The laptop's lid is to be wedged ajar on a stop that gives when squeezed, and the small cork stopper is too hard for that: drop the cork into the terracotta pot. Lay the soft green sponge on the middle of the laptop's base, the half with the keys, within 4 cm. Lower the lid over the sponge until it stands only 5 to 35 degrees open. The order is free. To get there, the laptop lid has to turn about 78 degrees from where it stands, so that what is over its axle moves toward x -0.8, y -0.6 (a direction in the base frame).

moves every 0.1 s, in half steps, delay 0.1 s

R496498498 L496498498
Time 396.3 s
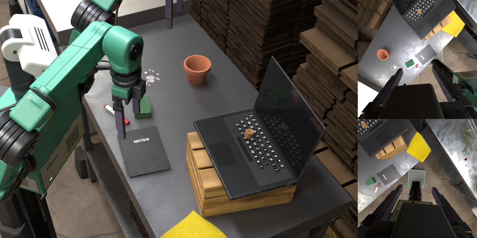C546 R476716453500600500467500406080e421681410 L503702547500600500467500406080e450678509

L500504497
L509512493499500498497
R497500500 L523524484
L536536477500500497497
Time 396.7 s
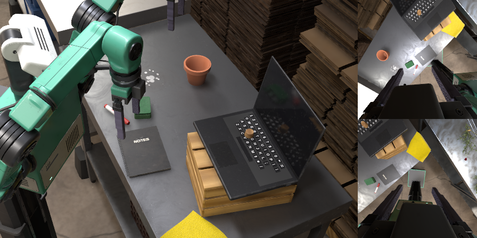C546 R475716453500600500467500406080e421681410 L505705546501600499467500406077e451679508

L549548472499498496500
L560558466498498494497e522514480
L565564463e524516482
L565564463498500494497e528520484
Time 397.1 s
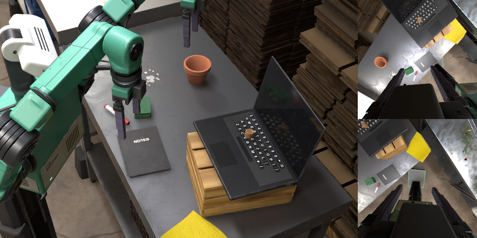C546 R476716453500600500467500406080e421681410 L519718539503600499468500405071e456682503

L563564464499500493500e531522484
L563564464499498493500e533524487
L565564463498498494500e535526490
L566564464498500494494e538528493
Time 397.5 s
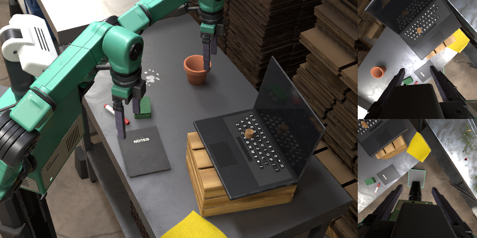C546 R475716453500600500467500406080e421681410 L535735530507600498469500405062e463687501

L567564463499500493500e538530496
L567564463498498491497
L566564464
L564566465498500494497
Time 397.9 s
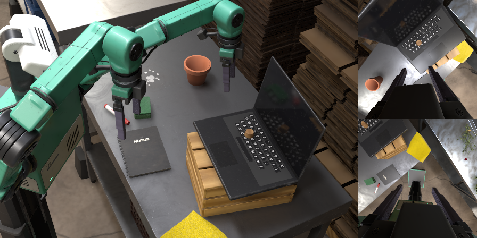C546 R476716453500600500467500406080e421681410 L549748523510599497470500405059e472695500

L563568467497500492500
L557572469
L546570474498500494500
L534564479
